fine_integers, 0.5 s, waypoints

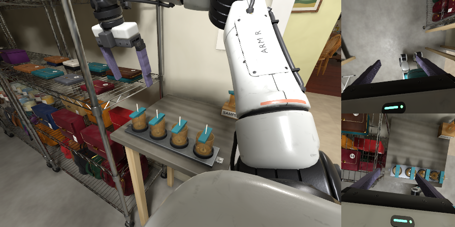R 471 -456 220, -1 -27 -96, -100 2 0, 128. L 396 193 329, 0 0 -100, 0 -100 0, 128. Base. Head -61 31. Camera 114 -79 387, 42 -75 -52, -87 -49 0
47091,-45578,21998,20551,-20856,2849,12752,39597,19257,32918,31399,22,-2,12800,0,0,0,-10631,5440

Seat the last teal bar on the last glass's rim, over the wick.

done
